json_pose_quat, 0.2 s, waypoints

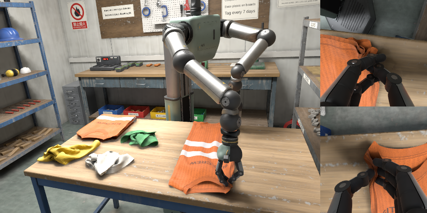R 603 -562 844, 9 -17 -98, -90 -44 0, 2, tips 0 -7 141, 23 7 145, 0 13 146, -23 8 145. L 343 -50 838, -2 1 -100, 89 45 -1, 0, tips 0 -8 141, 23 14 138, 0 -20 152, -23 15 138. Base. Camera 1010 -1290 1449, -68 66 -33, 71 70 -8
{"right": {"position": [0.603, -0.562, 0.844], "rotation": [0.051, 0.845, -0.525, 0.083], "gripper": 0.002, "thumb": [0.000, -0.007, 0.141], "index": [0.023, 0.007, 0.145], "middle": [0.000, 0.013, 0.146], "ring": [-0.023, 0.008, 0.145]}, "left": {"position": [0.343, -0.050, 0.838], "rotation": [0.009, -0.523, -0.852, 0.002], "gripper": 0.000, "thumb": [0.000, -0.008, 0.141], "index": [0.023, 0.014, 0.138], "middle": [0.000, -0.020, 0.152], "ring": [-0.023, 0.015, 0.138]}, "base": [0.000, 0.000, 0.000]}

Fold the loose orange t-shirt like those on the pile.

{"right": {"position": [0.613, -0.558, 0.835], "rotation": [0.050, 0.849, -0.521, 0.074], "gripper": 0.000, "thumb": [0.000, 0.015, 0.128], "index": [0.023, -0.005, 0.139], "middle": [0.000, -0.006, 0.138], "ring": [-0.023, -0.005, 0.139]}, "left": {"position": [0.348, -0.048, 0.833], "rotation": [0.004, -0.521, -0.854, 0.003], "thumb": [0.000, -0.027, 0.125], "middle": [0.000, 0.019, 0.135], "ring": [-0.023, 0.016, 0.138]}}
